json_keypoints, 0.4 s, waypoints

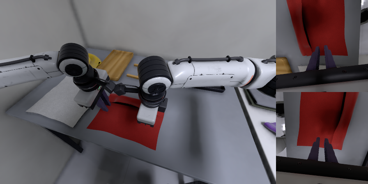R 371 -45 64, 17 -5 -98, 94 -29 18, 16. L 429 137 64, 17 -6 -98, -94 29 -18, 16. Base. Head 0 48. Camera 149 0 467, 67 0 -74, 0 -100 0
{"right": {"points": [350.9, -39.0, 182.3, 354.4, -39.8, 61.0, 388.3, -50.1, 67.4]}, "left": {"points": [408.1, 143.3, 181.7, 412.0, 141.8, 60.5, 445.8, 131.3, 67.0]}, "base": [0.0, 0.0, 0.000], "head": [-0.001, 0.839]}

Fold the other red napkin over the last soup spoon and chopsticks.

{"right": {"points": [351.0, -38.6, 186.0, 350.3, -38.3, 64.7, 384.4, -48.7, 69.8]}, "left": {"points": [408.1, 143.1, 185.9, 406.7, 143.3, 64.6, 440.7, 132.7, 69.5]}}
